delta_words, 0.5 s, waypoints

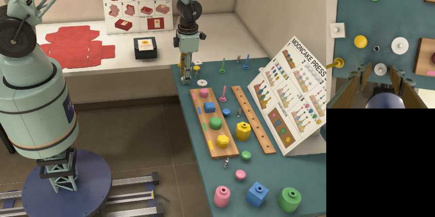R 107 800 1122, 0 100 1, 13 1 -99, 55. Base. Camera 1627, 0 67 74, 100 0 0

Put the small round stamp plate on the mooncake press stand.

R up 3 tipaway 0 close 27 B500500500
